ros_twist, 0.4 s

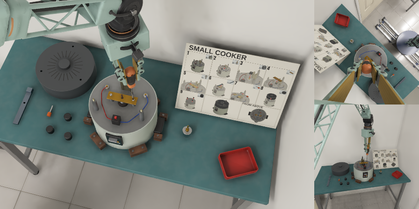R 731 -454 1120, -2 -2 -100, -60 80 0, 31. Base. Camera 168 -679 2141, 43 10 -90, 24 -97 0

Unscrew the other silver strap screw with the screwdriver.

twist: {linear: {x: -0.003, y: 0.002, z: -0.009}, angular: {x: 0.00, y: 0.00, z: 1.09}}
gripper: {position: 0.000}
cmd_vel: {linear: {x: 0.000, y: 0.000}, angular: {z: 0.000}}
